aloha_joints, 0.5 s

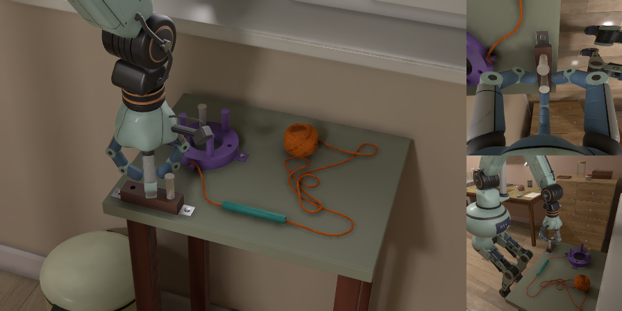R joints 12 32 104 5 33 -162, 452 -103 42, 0 1 -100, -83 56 0, 26, tips 0 -21 132, 18 11 133, -18 10 132. Torso joints 158. Base. Camera -333 -488 777, 75 24 -62, 31 -95 1
[0.212, 0.555, 1.821, 0.084, 0.578, -2.827, 0.18, 0.000, -0.021, 0.132, 0.018, 0.011, 0.133, -0.018, 0.010, 0.132, 0.158, 0.000, 0.000, 0.000]

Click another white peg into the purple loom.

[0.216, 0.556, 1.820, 0.085, 0.578, -2.831, 0.10, 0.000, -0.014, 0.132, 0.012, 0.007, 0.133, -0.012, 0.007, 0.133, 0.158, 0.000, 0.000, 0.000]
